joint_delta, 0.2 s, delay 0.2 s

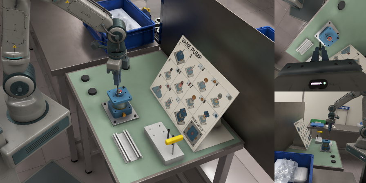R joints 35 5 -8 125 1 50 -159, 324 -249 215, 0 0 -100, 91 42 0, 9. Torso joints 509. Base. Camera -439 -954 1047, 60 47 -65, 63 -78 1

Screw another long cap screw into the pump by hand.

R495489511528497483437491 B500500500
